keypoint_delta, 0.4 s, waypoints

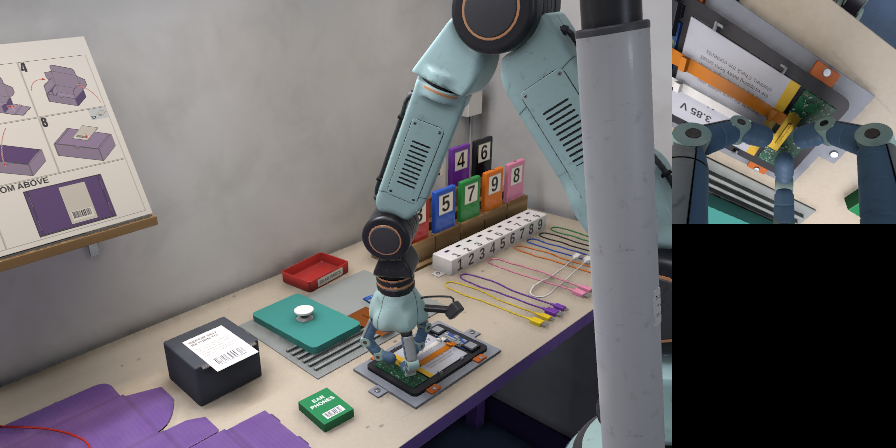R 81 602 869, 6 100 6, -74 9 -67, 21, tips 0 -20 132, 15 9 131, -15 9 131. Base. Camera 1426, -2 37 93, 100 5 0

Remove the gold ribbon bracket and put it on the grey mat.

R501510498503500502495501495t500498501i503502501m497502501
